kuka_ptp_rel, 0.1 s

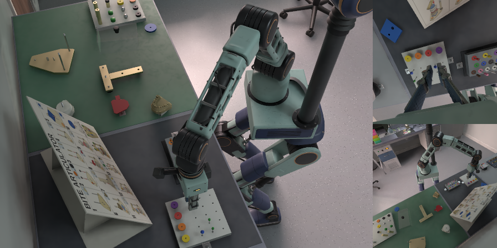R joints -55 30 5 83 -2 67 42, 318 462 77, 0 1 -100, 30 -95 -1, 17. Torso joints 239. Base. Camera 325 976 1138, 0 -60 -80, -100 1 -1

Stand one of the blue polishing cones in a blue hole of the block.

PTP_REL {A1 0.00, A2 0.11, A3 0.00, A4 0.17, A5 -0.01, A6 -0.28, A7 0.01}
